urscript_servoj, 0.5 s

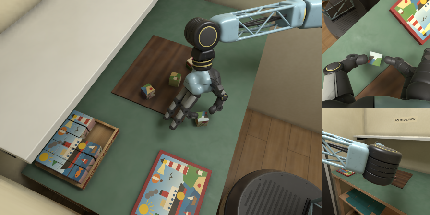R joints 57 105 84 107 -79 88 -3, 581 38 61, -35 29 -89, 59 81 3, 41, tips 0 -34 158, 30 125 157, 0 31 160, -30 125 157. Torso joints 621. Camera 482 459 738, 29 -45 -84, -83 -56 1
servoj([0.9894, 1.8337, 1.4668, 1.8753, -1.3775, 1.5435, -0.0564])
rq_move(186)
set_thumb([0.000, -0.034, 0.158])
set_index([0.030, 0.125, 0.157])
set_middle([0.000, 0.031, 0.160])
set_ring([-0.030, 0.125, 0.157])
set_torso([0.621])

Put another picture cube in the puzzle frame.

servoj([1.0550, 1.8564, 1.4359, 1.7980, -1.1858, 1.4509, -0.0007])
set_index([0.030, 0.124, 0.158])
